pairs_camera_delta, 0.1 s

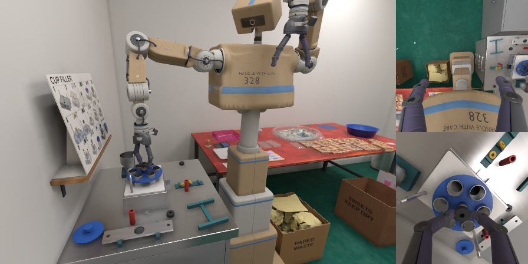R -236 137 849, -1 95 30, 81 18 -56, 23, tips 0 -20 146, 0 20 146. L 350 -259 727, 0 95 30, -97 8 -24, 126, tips 0 75 146, 0 -74 147. Base. Camera 1409, 0 -95 -30

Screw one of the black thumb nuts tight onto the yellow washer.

R: position x=+0 y=+0 z=-1 rotation rx=-0.3 ry=+26.8 rz=+8.0 grip=-15 thumb thumb_x=+0 thumb_y=+10 thumb_z=-3 index index_x=+0 index_y=-15 index_z=-5 | L: position x=+0 y=+0 z=+0 | base forward=+0 left=+0 turn_left=+0.0
